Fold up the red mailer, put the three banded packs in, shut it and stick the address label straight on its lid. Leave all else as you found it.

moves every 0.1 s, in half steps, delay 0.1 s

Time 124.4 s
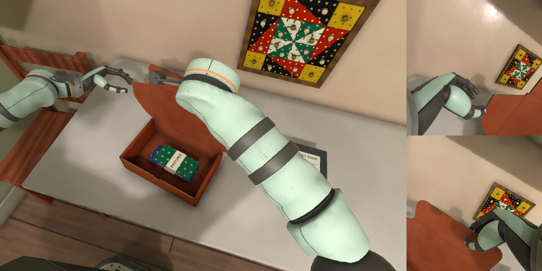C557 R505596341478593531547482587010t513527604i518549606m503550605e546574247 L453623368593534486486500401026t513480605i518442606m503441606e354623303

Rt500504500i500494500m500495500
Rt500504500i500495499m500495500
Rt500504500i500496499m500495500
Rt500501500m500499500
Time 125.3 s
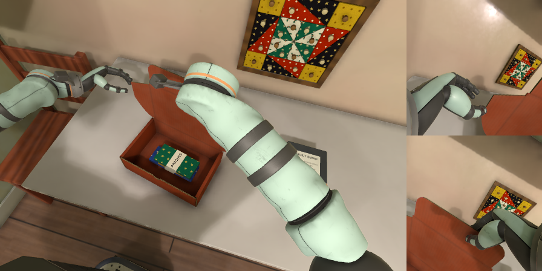C557 R505597341478593531547482587000t513534604i518543606m503543604e546575247 L453623368593534486486500401026t513480605i518442606m503441606e354623303

R498502493516500492500
R496504492523500489500i497473484
R496506489528500486500
R494506488530500483500
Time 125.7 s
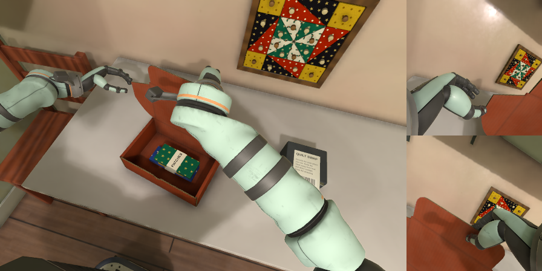C557 R504597340484589543545468583000t513534603i518543606m505543604e548577245 L453623368593534486486500401026t513480605i518442606m503441606e354623303

R494506488532500481500
R492508487533500482500
R492508487533500482500
R492508487533500482500
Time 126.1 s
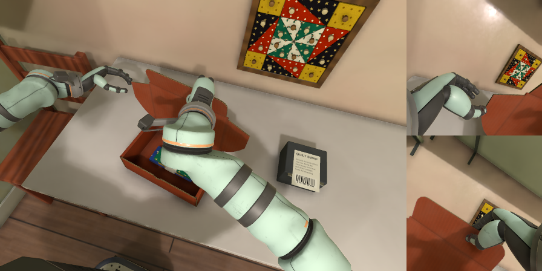C557 R503598338495578563539444573000t514534603i518543606m505542604e549585241 L453623368593534486485500401026t513480605i518442606m503441606e354623303

R494510488533500482500
R494510488533500482500
R492512487533500482500e495542486
R492514484529500484500e495538486
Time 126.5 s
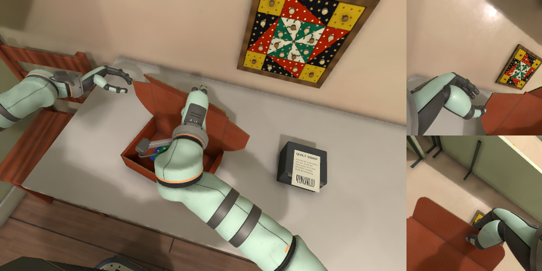C557 R502599336504561579531424557000t514534603i518543606m505542604e549595238 L453623368593534486485500401026t513480605i518442606m503441606e354623303

R492518481525500486500e494538488
R490524480520500490500e494536488
R490528483516500492500e493532490
R494532488509500494500t504531481
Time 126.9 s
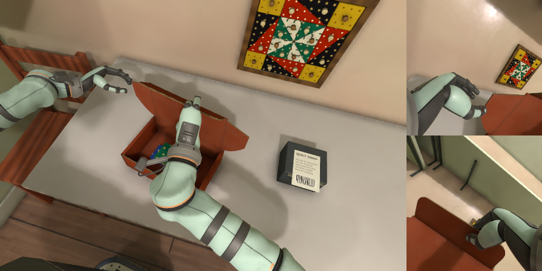C557 R500602332509546589523413543000t514535603i518544606m505543605e548602235 L452622368593534486486500401026t513480605i518442606m503441606e354623303

R498536493504500498500
R498536496
R500532497
hold
